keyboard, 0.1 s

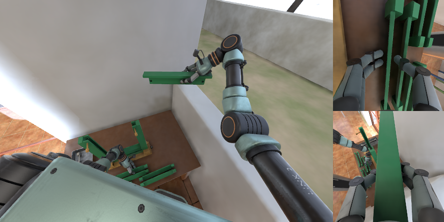R 83 331 488, -75 66 7, 8 -1 100, 14, tips 0 -15 145, 12 16 146, -12 16 146. L -261 967 203, 34 88 -32, 34 -43 -84, 23, tips 0 21 145, 12 -20 147, -12 -20 147. Base. Head 17 50. Camera 980, 0 77 64, 100 0 0

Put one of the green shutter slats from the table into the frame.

R> x14 L> x9 thumb 0 -3 0 index 0 3 0 middle 0 3 0
